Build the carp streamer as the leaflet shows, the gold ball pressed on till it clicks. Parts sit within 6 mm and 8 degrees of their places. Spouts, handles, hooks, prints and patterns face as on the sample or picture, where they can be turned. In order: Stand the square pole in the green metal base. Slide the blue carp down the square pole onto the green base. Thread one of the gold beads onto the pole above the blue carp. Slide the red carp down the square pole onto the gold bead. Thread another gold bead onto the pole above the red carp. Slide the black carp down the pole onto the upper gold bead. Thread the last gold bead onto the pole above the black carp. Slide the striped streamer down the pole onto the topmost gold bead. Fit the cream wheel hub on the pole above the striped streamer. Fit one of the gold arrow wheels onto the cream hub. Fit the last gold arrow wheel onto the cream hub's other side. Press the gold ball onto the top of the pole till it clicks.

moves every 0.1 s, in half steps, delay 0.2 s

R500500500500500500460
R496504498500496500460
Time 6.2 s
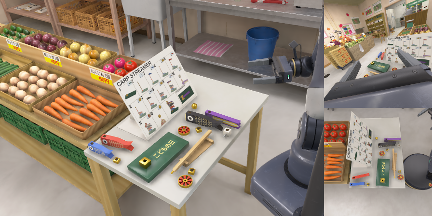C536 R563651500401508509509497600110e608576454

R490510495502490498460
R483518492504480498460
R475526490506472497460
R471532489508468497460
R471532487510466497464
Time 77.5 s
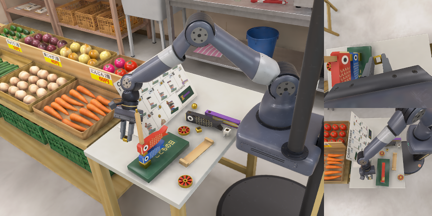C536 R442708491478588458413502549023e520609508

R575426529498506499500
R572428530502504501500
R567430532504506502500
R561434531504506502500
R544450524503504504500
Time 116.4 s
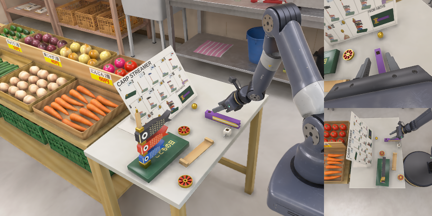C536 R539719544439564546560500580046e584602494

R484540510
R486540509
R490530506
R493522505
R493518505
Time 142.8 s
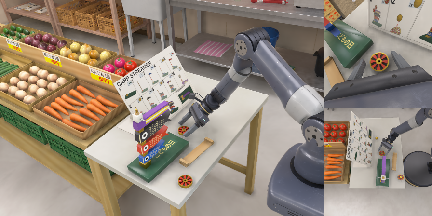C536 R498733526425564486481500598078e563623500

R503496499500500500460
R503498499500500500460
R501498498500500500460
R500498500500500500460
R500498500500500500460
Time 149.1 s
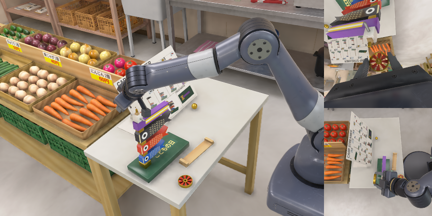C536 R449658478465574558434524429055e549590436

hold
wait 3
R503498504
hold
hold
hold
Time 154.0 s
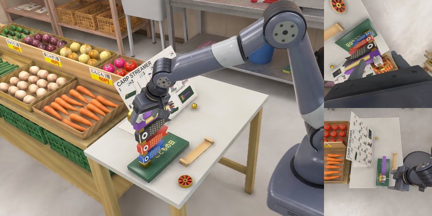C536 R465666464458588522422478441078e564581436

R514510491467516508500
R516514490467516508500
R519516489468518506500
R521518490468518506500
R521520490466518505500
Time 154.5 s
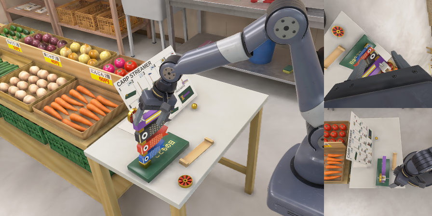C536 R469670461453588501417457464078e567580440

R522524491467518503500
R525528490468518501500
R525528490469520500500
R525530490469520500500
R527534491469520500500
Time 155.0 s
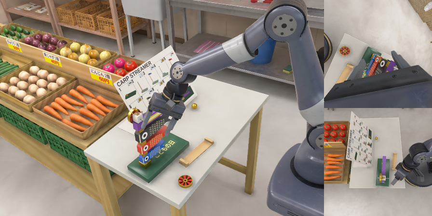C536 R475677458449584482415448494078e568580443

R529534492470522498500
R529536492470522498500
R530540490470522498500
R530542493469522495500
R530542493471522494500
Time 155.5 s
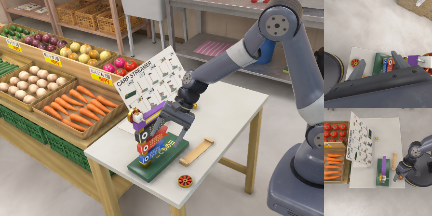C536 R482687456445578469416452527078e567582448

R530544493471522494500
R530546493471524494500
R529548497472524493500
R530550498472524493500
R530552498474526493500
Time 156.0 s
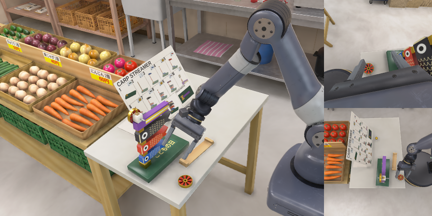C536 R489699454442571461423468556078e562586455

R530554498475526492500
R530554499476524490500
R529554501478524491500
R524546501481522493500
R518534500487516495500
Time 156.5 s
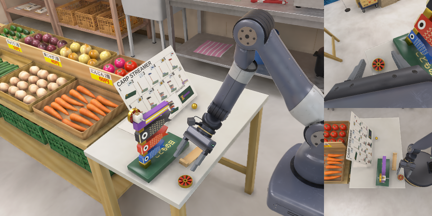C536 R497714454438566458438491578078e554595464

R512520499493508496500
hold
R503500499500500500500
R502498501
hold
hold
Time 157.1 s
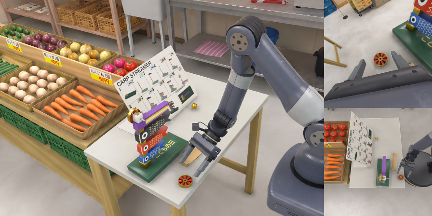C536 R500721455436565459446500584078e551602470

hold
R499500497
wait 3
R497512496500502500500
R490526493
R485538490500502500500
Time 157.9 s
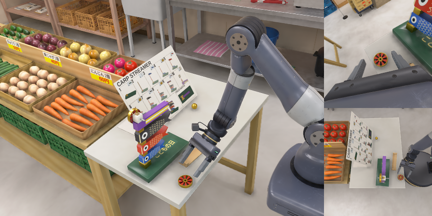C536 R500721454436565459446500584078e550602470

R485540490
R488534492
R491524495
R494518495
R494516495
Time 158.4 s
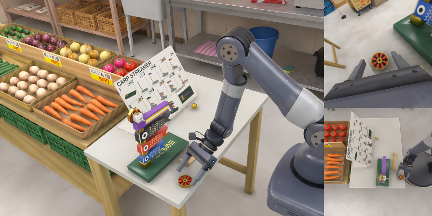C536 R496730452435565460447500585078e543610471

R496510498
hold
hold
R503498499500502500460
R503498499500502500460
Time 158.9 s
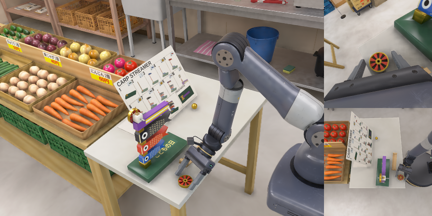C536 R495734451435565460447500585078e540614471

R502498501500500500460
R500498500500500500460
R500498500499500502460
R503498499499500502490
R502496501500500500490
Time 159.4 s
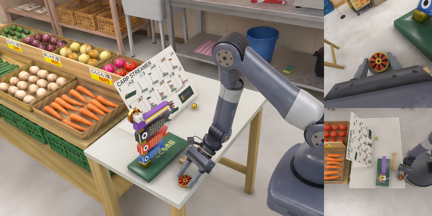C536 R495734451435565460448500585055e540613471

R502484501500500500490
R500470500502500501500
R499458502505498503500
R498452504511494505500
R495454509518490509500
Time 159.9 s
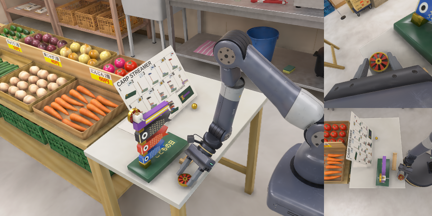C536 R495731451435564460448500585055e542611470

R492456512525488513500
R492460512527488514500
R492460512526488515500
R492464512522488514500
R495468511521490511500
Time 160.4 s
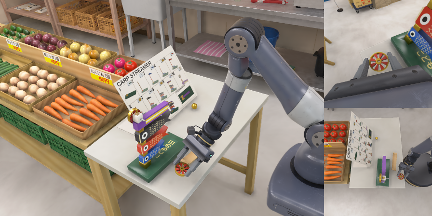C536 R493719454432565466441479578055e549600464

R495476509516494508500
R497484505511496505500
R499490502
hold
hold
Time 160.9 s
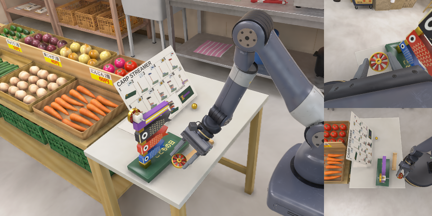C536 R491712456428564472438461568055e553594461

R502500501
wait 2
R501492503505498503500
R499482506512494506500
R495472509518492509500
R494464512523490512500
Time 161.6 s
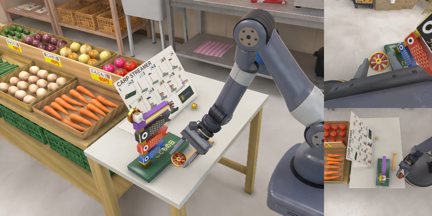C536 R491710456428564473438458566055e554594460

R493458514527488514500
R493454514529488513500
R494452517531488514500
R494454517528488515500
R494454517528488515500
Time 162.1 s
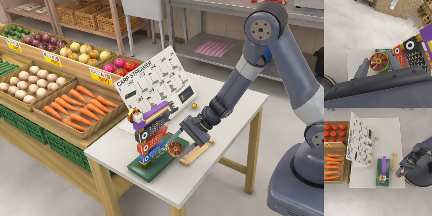C536 R489700460423561480438437546055e560588456

R492452516530488516500
R490452515530488516500
R489452517529488513500
R488452519529488513500
R486452518530488516500
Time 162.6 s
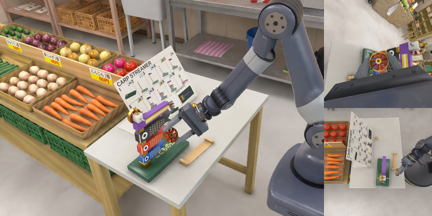C536 R486687464417554487444419519055e568582452

R484454514528488515500
R481454515528488515500
R479456514528488515500
R477456513528488515500
R478458511529488513500
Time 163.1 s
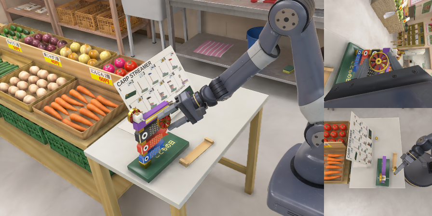C536 R482674469412546492455411489055e573579449

R481462511526490511500
R485472508520494508500
R491480504512496506500
R496490503505498503500
R501496503502500501500
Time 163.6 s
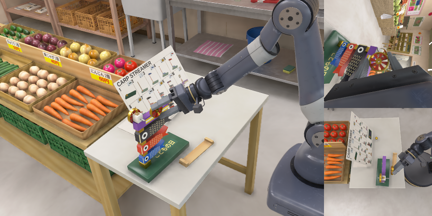C536 R476665471408539494466413464055e575578448

hold
hold
R493508487
R485516477
R482522470
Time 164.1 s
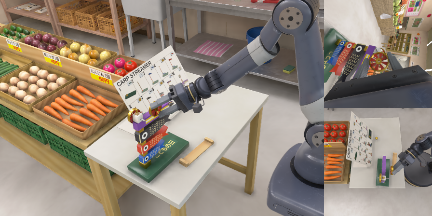C536 R476664471408538494467413463055e575578447

R481524468
R479522471
R480518478
R488510489500498500500
R493504501
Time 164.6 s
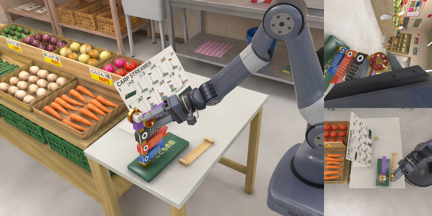C536 R470670463408538494467413463055e569580447

R495498506
R495498506
R495498506
R494498508
R494498508
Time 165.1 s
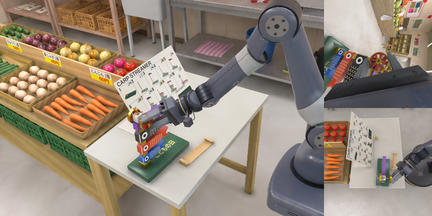C536 R467671464408538493467413463055e566582447

R494500508
R493500510
R492498512
R489498512
R490498511
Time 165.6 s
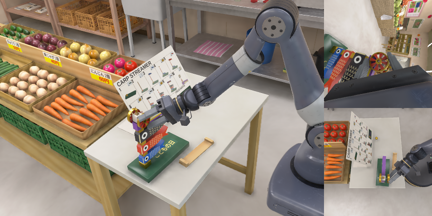C536 R465671466408538493467413463055e564583448

hold
R501498503
hold
hold
R503500499500500500515
hold
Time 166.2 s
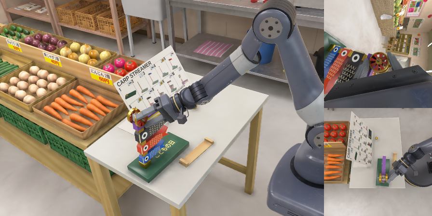C536 R463671468408538493467413463055e563584450

hold
R500498500
R504496500
R520490501
R537484503500500500481
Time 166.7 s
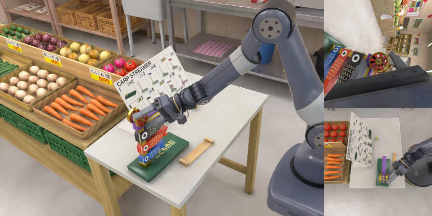C536 R463671468408538493467413463070e563584450

R550480508498502499500
R557482516494506499500
R555492533485512499500
R548504552477518497500
R541512559473522495500
